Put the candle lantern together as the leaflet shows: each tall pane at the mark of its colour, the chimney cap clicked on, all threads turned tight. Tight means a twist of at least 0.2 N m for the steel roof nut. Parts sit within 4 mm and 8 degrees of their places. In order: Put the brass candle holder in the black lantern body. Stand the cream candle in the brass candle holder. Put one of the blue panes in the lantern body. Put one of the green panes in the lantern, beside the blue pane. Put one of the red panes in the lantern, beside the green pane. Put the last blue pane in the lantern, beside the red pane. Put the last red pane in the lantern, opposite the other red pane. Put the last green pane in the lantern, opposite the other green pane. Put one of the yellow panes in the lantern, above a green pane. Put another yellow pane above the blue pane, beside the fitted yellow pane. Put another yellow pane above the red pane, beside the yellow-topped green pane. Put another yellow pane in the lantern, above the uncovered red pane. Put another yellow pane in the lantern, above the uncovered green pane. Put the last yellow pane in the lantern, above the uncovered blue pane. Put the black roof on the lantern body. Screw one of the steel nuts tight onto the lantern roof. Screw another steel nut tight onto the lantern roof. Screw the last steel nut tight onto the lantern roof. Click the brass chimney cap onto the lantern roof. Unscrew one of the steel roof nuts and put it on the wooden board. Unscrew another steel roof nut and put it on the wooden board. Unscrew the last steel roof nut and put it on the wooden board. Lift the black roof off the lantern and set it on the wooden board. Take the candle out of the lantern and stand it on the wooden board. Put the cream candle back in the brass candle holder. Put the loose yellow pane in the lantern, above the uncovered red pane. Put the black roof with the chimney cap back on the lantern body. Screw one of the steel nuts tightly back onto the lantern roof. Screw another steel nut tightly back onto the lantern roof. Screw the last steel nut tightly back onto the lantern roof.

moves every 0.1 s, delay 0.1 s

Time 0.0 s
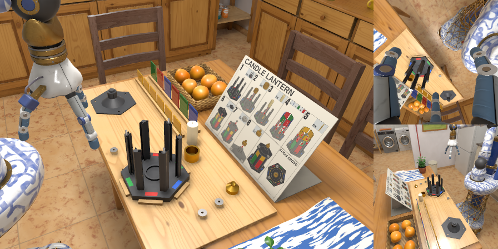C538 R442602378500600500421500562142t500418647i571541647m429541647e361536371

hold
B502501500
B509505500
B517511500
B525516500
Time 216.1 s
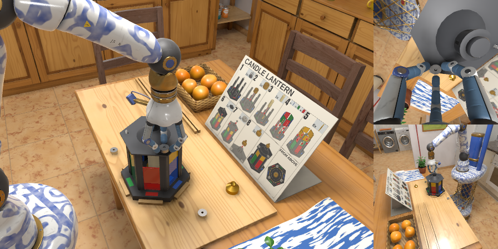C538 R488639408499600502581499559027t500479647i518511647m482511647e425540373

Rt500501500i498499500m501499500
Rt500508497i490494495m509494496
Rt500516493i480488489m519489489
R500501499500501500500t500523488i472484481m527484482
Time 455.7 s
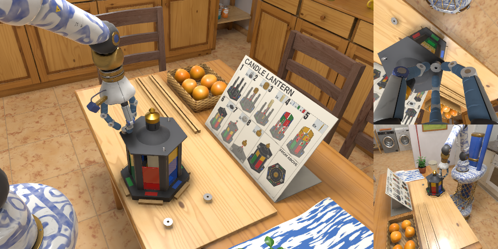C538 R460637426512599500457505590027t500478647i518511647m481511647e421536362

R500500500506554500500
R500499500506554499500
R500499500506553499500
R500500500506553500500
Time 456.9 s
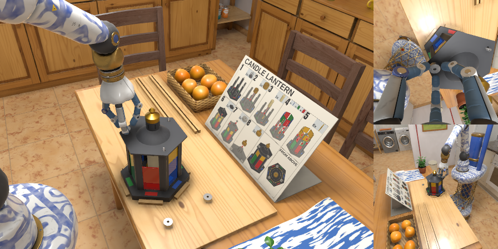C538 R460637426512599500589489456027t500478647i518511647m481511647e419536364

R500499499507553500500
R500499500507554500500
R500500500506554499500
R500500500505550499500
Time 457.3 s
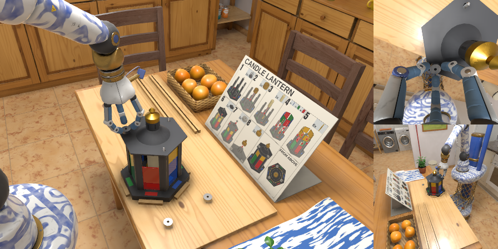C538 R460637425512599500527497404027t500478647i518511647m481511647e418536363

R500500500503530500500
R500500500501510500500
hold
hold
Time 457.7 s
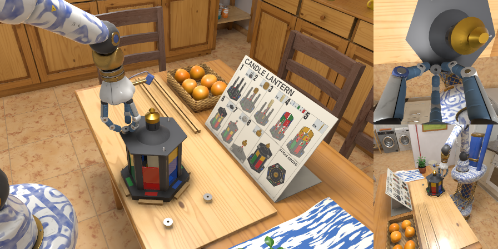C538 R460637425512599500490501401027t500478647i518511647m481511647e418536364

hold
R500504500
R499508499t500503500i497498500m503499500
R500507500t500504499i495497498m505498498
R500504500t500512495i485491492m515491492
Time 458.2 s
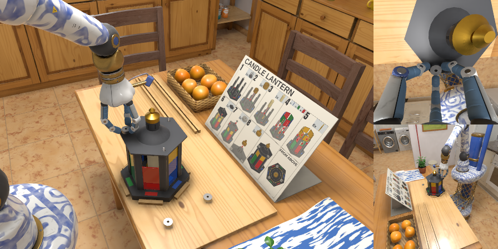C538 R460639425512599499490501400027t500479647i518510647m481511647e418537365

Rt500519490i476486484m524486485
R500501500500496500500t500513494i481489489m518489490
R500500501498477500500t500515492i479488487m520488488
R500500501495457500500t500516492i479487487
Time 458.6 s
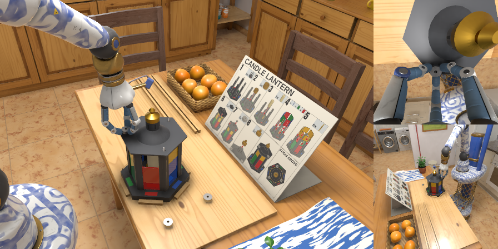C538 R460640425512599500493501400019t500483645i515509645m485509645e419537365

R500500501494448501500
R500500501494446501500i479486486m521488487
R500500500494447501500
R499500500494447500500t500515493i480485487
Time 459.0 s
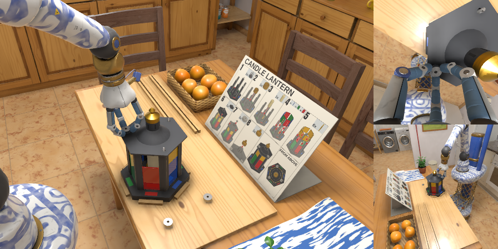C538 R460640425512599500561493421019t500483645i514510645m484509645e420537365

R500500500494446500500
R500500500494446501500
R500500500493446501500t500514493i482486488m521488487
R500500500494446500500
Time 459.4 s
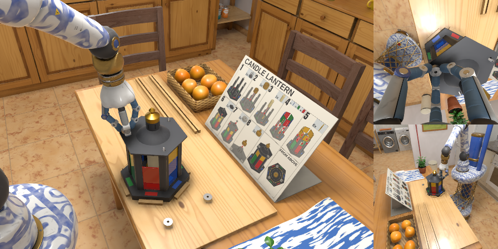C538 R460640425512599500599488492019t500483645i514510645m484509646e420537364

R500500500494447500500t500513493i483486489m520489488
R500500500494447500500
R500500500494446500500
R500500500493446500500
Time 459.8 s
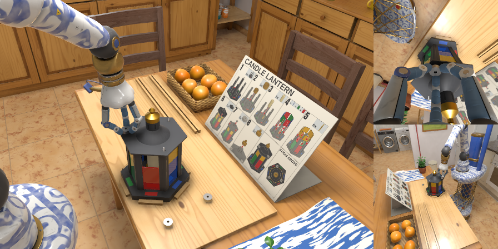C538 R460640425512599500573491568019t500482645i513509645m484509646e421537363

R500500500493446500500t500516492i483486488m521488487
R500500500494446500500
R500500500494446500500e506500497
R500500500494447500500
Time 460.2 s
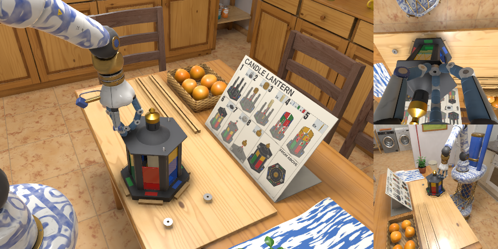C538 R460640425512599500499500600018t500482646i513508645m485509646e422537363

R501500500494447500500
R501500500494446500500
R501500500494446500500t500518491i483488490m519488488
R501499500494446500500
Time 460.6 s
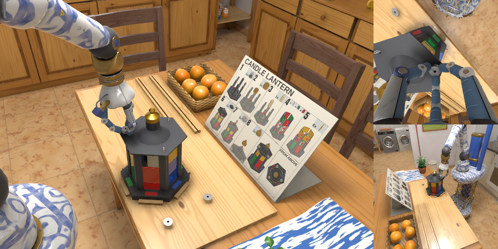C538 R460640425512599500426509567018t500481646i514507645m486509645e424537362

R501499500494446500500m517487489
R501500501494446500500
R501500501494447500500t500517491m516487489
R501499501494447500500t500513494i487491493m512490493
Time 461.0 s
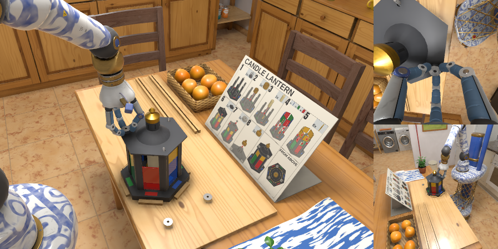C538 R460640425511599500401511490018t500481646i515507645m487509645e426537361

R501499501495446500500t500504498i495497498m504497498
R501499502495450500500t500499500i500500499m499500500
R500499502497469499500t500498500i501500499m499500500
Rt500498500i501499499m499500500
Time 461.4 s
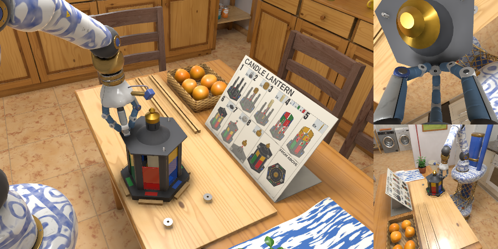C538 R460640425512599499438507422021t500481646i516509646m486510645e428538360

R500497501t500498500i500498499m499501500
R501495500500504500500t500499500
R501494500501523500500m499500500
R501494501502543500500
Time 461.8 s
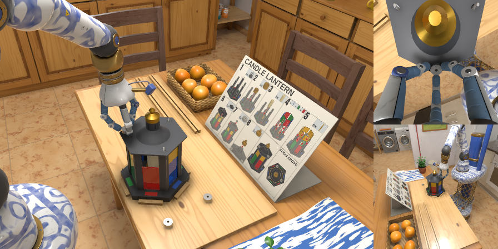C538 R460639425512599499444506418025t500478646i518510646m484511645e427537359

R500496501503552500500i501501500m498500500
R500499500505553499500t500499500i501502501m498500501
R500499499507553498500t500500501m497501501
R500500499509553498500
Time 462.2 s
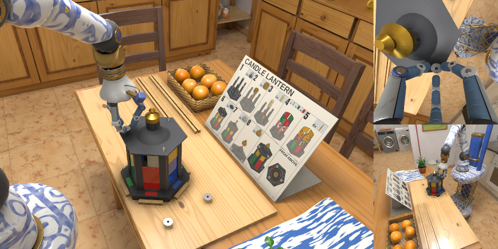C538 R460637425511599497403510476026t500478646i518510646m483510645e426537361

R500500500508553498500
R500500500506553499500
R500500500506553500500
R500500500506554500500
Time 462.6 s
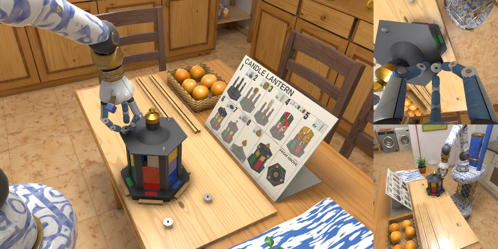C538 R460637425512599500417510555028t500478647i519511646m481511646e422536361

R500500500506554500500
R500500500506553500500
R500499500506553500500
R500499500506553500500e501500499
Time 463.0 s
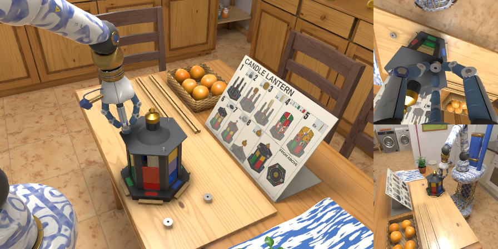C538 R460637425512599500484502599028t500478647i519511646m481511646e421536362

R500500500506553500500
R501500499506553500500
R500500500506554499500
R500500500506554499500
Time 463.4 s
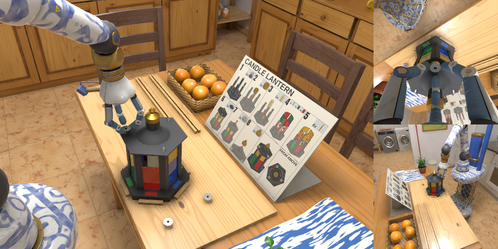C538 R460637425512599500561493579028t500478647i519511646m481511646e421536362

R500500500506553500500
R500500500506553500500
R500500500506553500500
R500500500506553499500
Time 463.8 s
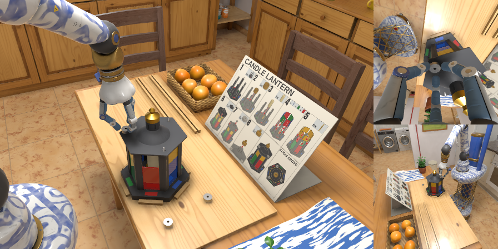C538 R460637425512599500599488508028t500478647i519511646m481511646e420536363

R500499500506553499500
R500499500506553499500
R500500500506553500500
R500500500507553500500
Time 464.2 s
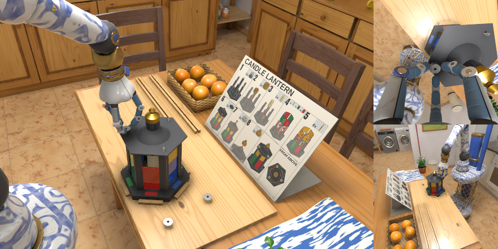C538 R460637425512599500573491433028t500478647i519511646m481511646e419536363

R500500499506553499500
R500500499505550499500
R500500500504531500500
hold
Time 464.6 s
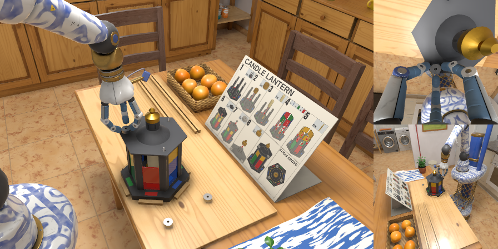C538 R460637425512599500503500400028t500478647i519511646m481511646e418536364

R500500500500501500500
hold
hold
hold
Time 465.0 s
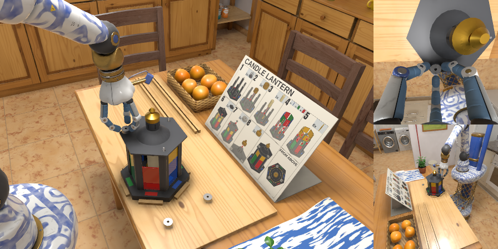C538 R460637425512599500494501400028t500478647i519511646m481511646e418536364

R500504500
R499508500t500504499i498499500m502499500
R500507500i497498499m503498499
R500504500t500513495i486492493m514492493
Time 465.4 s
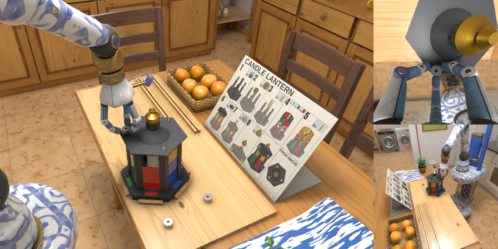C538 R460639425512599500494501400025t500480647i518511646m482511646e419536364

Rt500501500i501500500m503498500
R500500500500496500500t500505498i493496497m507496497
R500500500497477500500t500512494i484490491m515491492
R500501500495457500500t500518490i477486485m522488486
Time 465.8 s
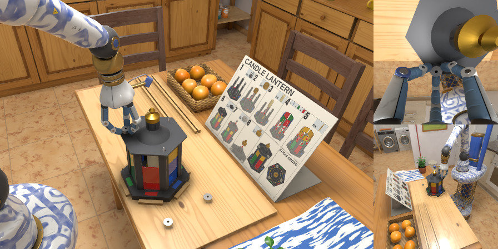C538 R460640425512599500501500400021t500483646i516510646m483509646e419536365

R500500500494448500500t500516491i479487487m521489487
R500500500494447500500t500515492m520490488e505500497
R501500500494447501500i479486487m521491488
R501499500494446501500t500515492i478485486m523490487
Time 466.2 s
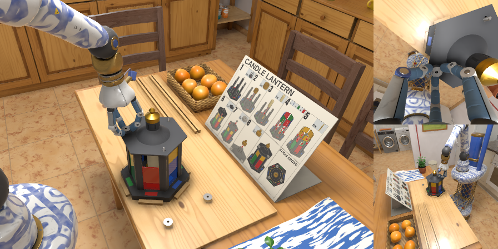C538 R460640425512599500571491430019t500484645i515510645m484508645e420537364

R501500500494446500500t500516492
R501500500494447500500
R501499501494447500500i480485486m524492486
R501500501494446500500
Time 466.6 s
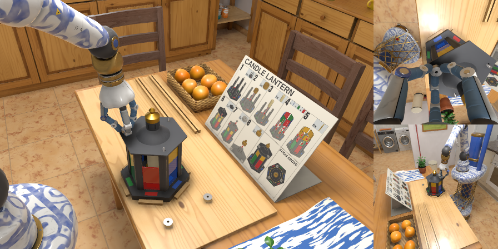C538 R460640425512599500599488505019t500484645i514510645m483507646e421537363

R501500501494446500500t500515493i481485488m524493487
R501500502494447500500
R501500502494447500500t500514493i482486489m523494488
R500500502494446500500i483487489m522495488
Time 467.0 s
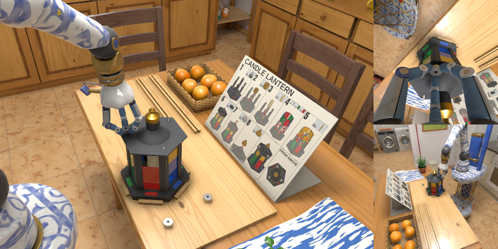C538 R460640425512599501563492577019t500483646i515509645m483507646e422537362

R500500502494446500500t500514493i484488490m521496489
R500500502494446500500t500514493i485489491
R499500502494446500500
R499500501494446500500t500514493m519496490
